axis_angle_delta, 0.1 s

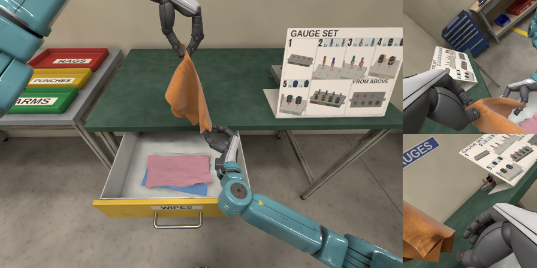R 539 -31 897, 76 64 -10, 65 -76 0, 22, tips 15 28 125, 21 65 126, 4 65 125. L 560 39 1142, 0 0 -100, -19 98 0, 0, tips 16 -41 123, 16 -56 125, 5 -55 123. Base. Head 0 49. Camera 166 0 1310, 66 0 -75, 0 -100 0

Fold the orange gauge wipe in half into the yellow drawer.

right position: 1.6 1.1 0.3; thumb: 0.0 0.0 0.0; index: 0.0 0.0 0.0; middle: 0.0 0.0 0.0
left position: 0.0 0.0 0.0; thumb: 0.3 -2.2 -1.0; index: 0.3 1.8 -0.8; middle: 0.0 0.6 -0.3
